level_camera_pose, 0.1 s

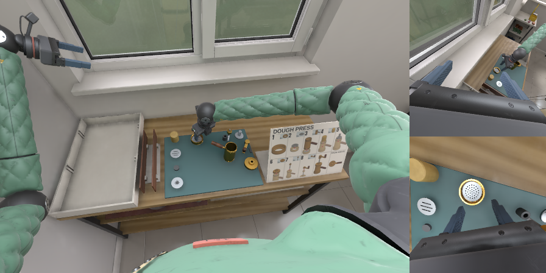R -13 772 581, -11 98 15, 81 0 59, 62. L -447 367 636, 72 51 47, 54 2 -84, 110. Camera 850, 0 80 60, 100 0 0
R497693395489598515581500559062 L388592409572551547554502416110

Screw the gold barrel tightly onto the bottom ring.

R504688390490599510570500571076
